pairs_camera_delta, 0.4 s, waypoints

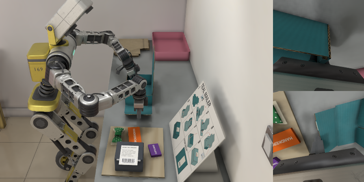R 13 130 1605, 0 82 57, 4 -57 82, 0. L 19 -57 1937, 47 75 46, 3 -54 84, 9. Base. Camera 1001, 0 -85 -53

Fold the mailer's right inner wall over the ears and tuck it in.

R: position x=+2 y=-70 z=+23 rotation rx=+17.8 ry=+0.0 rz=-0.6 grip=+23 | L: position x=+0 y=+6 z=+2 rotation rx=-0.2 ry=+0.0 rz=-0.1 grip=-9 | base forward=+0 left=+0 turn_left=+0.0
